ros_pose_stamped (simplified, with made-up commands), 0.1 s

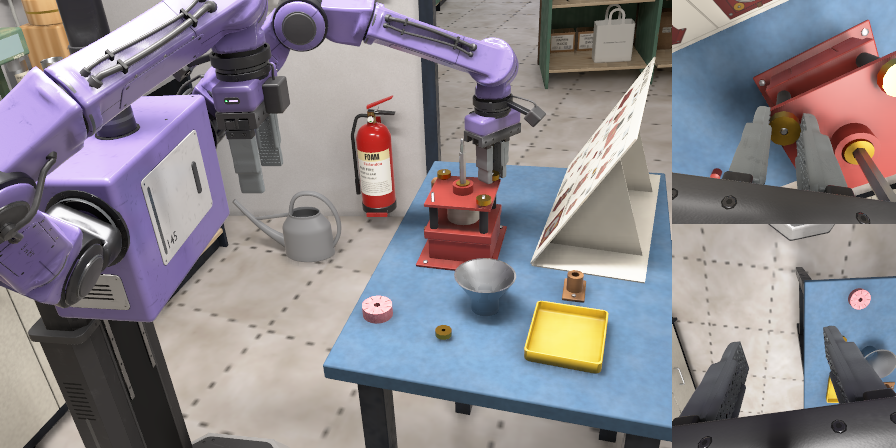R 340 -152 368, 0 0 -100, 0 100 0, 66. L 613 293 142, 0 0 -100, -71 -71 0, 25. Base. Camera 634 -855 710, -24 83 -50, 97 22 -11
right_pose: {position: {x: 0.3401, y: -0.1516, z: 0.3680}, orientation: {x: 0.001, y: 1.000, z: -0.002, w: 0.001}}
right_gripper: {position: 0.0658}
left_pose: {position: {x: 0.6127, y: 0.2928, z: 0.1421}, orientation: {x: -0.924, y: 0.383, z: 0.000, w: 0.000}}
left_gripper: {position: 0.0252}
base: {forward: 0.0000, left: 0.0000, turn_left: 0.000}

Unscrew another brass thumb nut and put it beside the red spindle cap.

right_pose: {position: {x: 0.3399, y: -0.1522, z: 0.3678}, orientation: {x: 0.001, y: 1.000, z: -0.001, w: 0.002}}
left_pose: {position: {x: 0.6123, y: 0.2920, z: 0.1418}, orientation: {x: -0.881, y: 0.473, z: 0.000, w: 0.000}}
left_gripper: {position: 0.0362}
